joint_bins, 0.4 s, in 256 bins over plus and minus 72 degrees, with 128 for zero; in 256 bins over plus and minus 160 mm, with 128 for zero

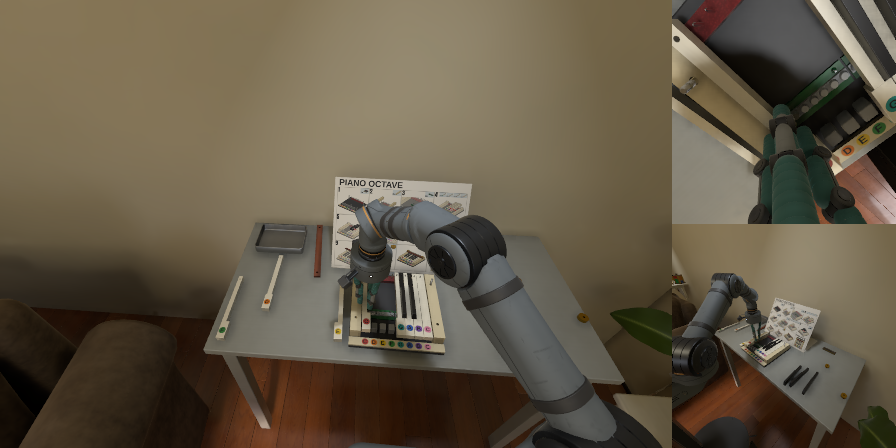R joints 60 -94 56 68 -18 66 17, 527 131 66, 0 -1 -100, 0 -100 1, 21. Torso joints 735. Base. Camera 23 176 797, 74 6 -67, 8 -100 0

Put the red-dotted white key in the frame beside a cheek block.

128 128 129 128 128 127 128 27 128 128 128 128
